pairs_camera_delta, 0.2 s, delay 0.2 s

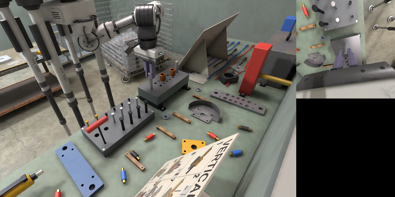R 9 -98 681, 7 77 63, -72 -39 57, 15. Base. Camera 1343, -5 -78 -62

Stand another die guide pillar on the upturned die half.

position x=+1 y=+12 z=+10 grip=-6
